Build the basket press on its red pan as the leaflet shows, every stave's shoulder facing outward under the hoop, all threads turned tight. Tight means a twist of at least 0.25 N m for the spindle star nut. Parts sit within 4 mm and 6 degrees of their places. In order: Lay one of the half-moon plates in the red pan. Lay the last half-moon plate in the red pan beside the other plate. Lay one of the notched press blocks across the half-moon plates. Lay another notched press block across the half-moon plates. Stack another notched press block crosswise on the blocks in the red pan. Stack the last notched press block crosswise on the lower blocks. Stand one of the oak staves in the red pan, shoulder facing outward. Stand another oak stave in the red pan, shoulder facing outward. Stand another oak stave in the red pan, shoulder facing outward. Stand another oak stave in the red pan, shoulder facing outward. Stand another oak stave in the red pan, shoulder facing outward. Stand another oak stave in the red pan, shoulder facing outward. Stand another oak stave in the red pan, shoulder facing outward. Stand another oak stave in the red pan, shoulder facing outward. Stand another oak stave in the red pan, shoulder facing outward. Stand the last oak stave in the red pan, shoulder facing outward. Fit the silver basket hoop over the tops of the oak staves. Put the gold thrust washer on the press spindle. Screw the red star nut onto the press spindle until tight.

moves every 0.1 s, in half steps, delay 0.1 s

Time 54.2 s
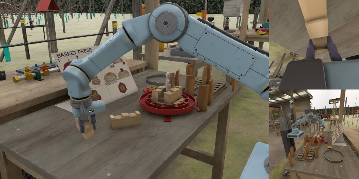C519 R459598441499600500587500549030e528506419

R574468558500490500500
R581478562500488500500
R581480562500488500500
R581480562500488500500
R584480565500488500500e562466539
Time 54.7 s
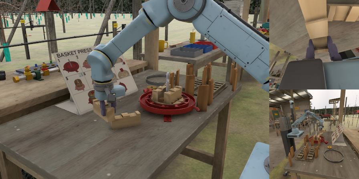C519 R479590456499600500582501557030e543494428

R583482563500488500500
R583482563501488499500
R581480562501488499500
R583480563500488500500
R582480565500488500500
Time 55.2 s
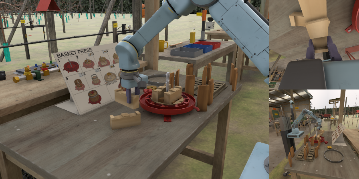C519 R502585473499600500575500566030e559487437

R582480565500488500500
R581480562500488500500
R583482563500488500500
R580482563500488500500
R582480565501488499500
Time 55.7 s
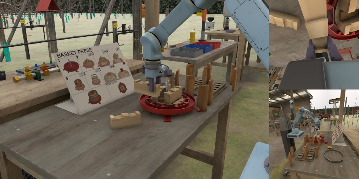C519 R524580490499600500567501575030e574484443

R580480561503490500500
R571486553501490501500
R547502537
R524518518500496500500
R507516507
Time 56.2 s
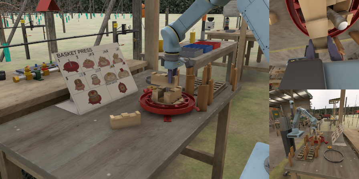C519 R542578503499600500560500580030e583484448

R501506501
hold
hold
hold
R497510497
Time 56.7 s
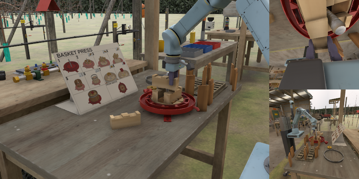C519 R542580503499600500560500580030e583484448

R496520496
R496524496
R499520499
R500512500
hold
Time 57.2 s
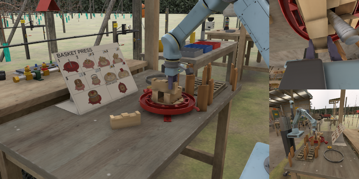C519 R542585503499600500560500580030e581486450

hold
R500502500500502500510
hold
R500500500500500500505
hold
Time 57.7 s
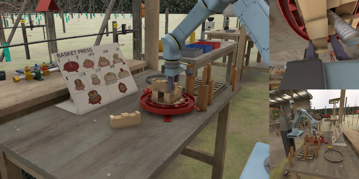C519 R542585503499600500560500580039e581486450

hold
hold
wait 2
R499484499e508494497
R496466496500498500500
R487452488500492500500
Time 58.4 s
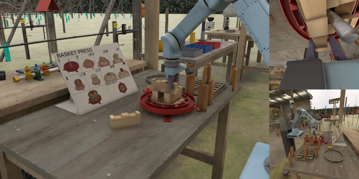C519 R541581503499600501560500580037e582485448

R472452478500480500500
R450466460500462500500
R430488443499446499507
R418500435499438499500
R417502434500438500500
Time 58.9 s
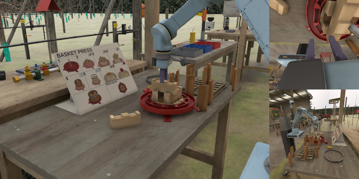C519 R527574491500600500526500597043e578482443

R420504434500438500500
R421512435500438500500
R429534442500444500500
R439558451500454500500
R459578468499470501500
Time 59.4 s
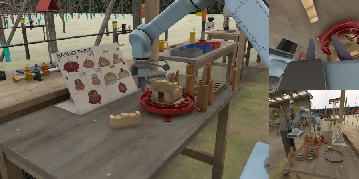C519 R507581475500600500473500596044e567487443

R478584483499484501500
R494568495
R499546499
R501522501
R501508501500500500500
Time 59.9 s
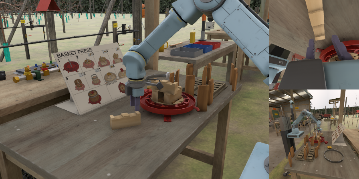C519 R504597473500600499466500594044e561495447

hold
R500500500
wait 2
R500516497e499508507
R498532496e492516512
R498542496e488522511
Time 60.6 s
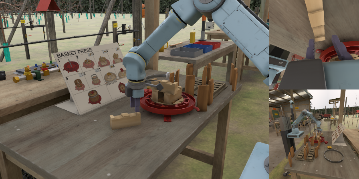C519 R504599473500600499466500594044e561496449

R499540499501500501500e488522511
R499530501
R498518506
hold
hold
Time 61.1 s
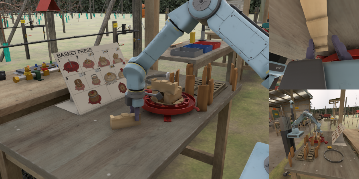C519 R503607473499600500466500594044e558501451

R500498500500500500460
R500500500500500500460
R499500501500500500460
R500500500500500500463
hold
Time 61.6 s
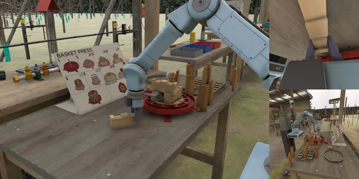C519 R503607473499600500466500594030e558501451

hold
hold
hold
R500474500
R500446500
R500416500
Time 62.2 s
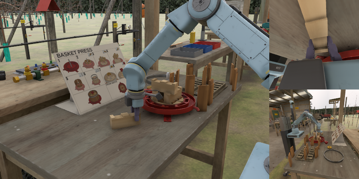C519 R503603473499600500466500594030e560497449

R499400501
R500388503
R500386500
R499386499
R503392503500502500500
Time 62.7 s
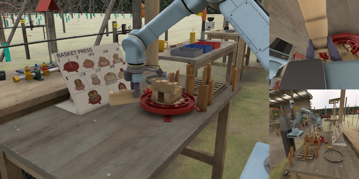C519 R503573473499600500466500594030e568485440

R520410520500512500500
R540434539500524500500
R561466557499536499500
R578490569499546499500
R584500575500550500500
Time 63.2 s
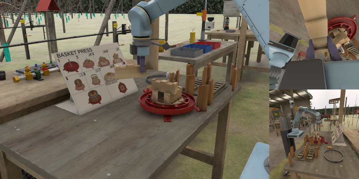C519 R516558484500600500491500600030e576479438

R585500576500552500500
R584500575500552500500
R582502576500550500500e534506525
R585500576501550499500e534510528
R584502575501550499500e528512525
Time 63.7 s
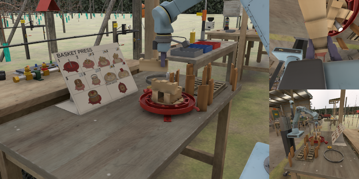C519 R536558503500600500534500594030e585480444

R570520563501542501500
R554544548501532501500
R531574528500518500500
R510588509
R500580500
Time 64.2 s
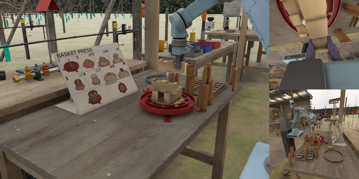C519 R551572515500600500560500580030e588486452

R499552499
R499526499
hold
hold
hold
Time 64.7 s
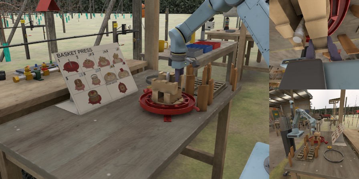C519 R551580515500600500560500580030e587489454

hold
R500510500
R500520500
R499522499
R500518497501502501500
R501512499
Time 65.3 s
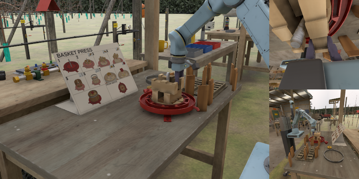C519 R551584515499600500560500580030e586490455

hold
hold
R500500500500500500510
hold
R500500500500500500505
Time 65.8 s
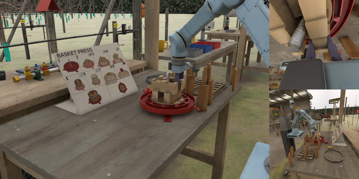C519 R551584515499600501560500580037e587490456

hold
hold
hold
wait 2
R499484499
R500468497500498497500
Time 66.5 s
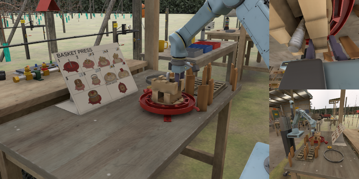C519 R551583515499600500561500580037e587490455

R505452494498494496500
R518450492495486493500
R544464483491472484500
R564486474487458475500
R573496469486452471500
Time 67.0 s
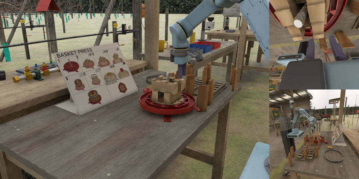C519 R557574512509600496547499588037e589485451

R578498470488452468490
R575500473491452468500
R568504475495454469500
R547514483497468479500
R525522493499484489500
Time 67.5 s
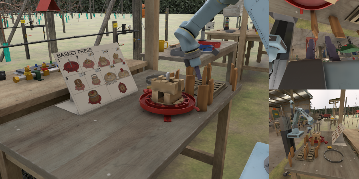C519 R576574504537593498506500600027e589481446

R510518498500494494500
hold
hold
hold
hold
R500514500
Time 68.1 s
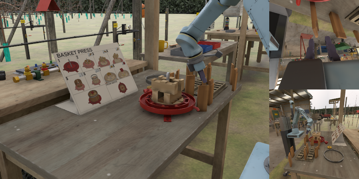C519 R578577504541591500501500600027e588481447

R501530499
R501536499
R500532500501500501500e502514515
R499526504e502512515
R500516506e501510511
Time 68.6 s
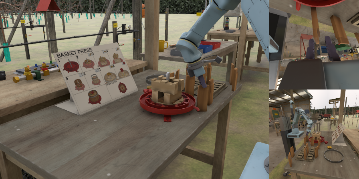C519 R578584504540592500501499600027e588485450

R499506504
hold
hold
R500500500500500500473
hold
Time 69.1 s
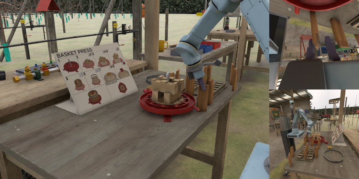C519 R578586504540592500501499600021e588485451

hold
hold
hold
hold
hold
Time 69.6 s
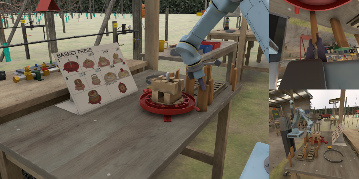C519 R578586504540592500501499600008e588485451

hold
R500476500
R500450500
R500420500
R500402500
R500394500
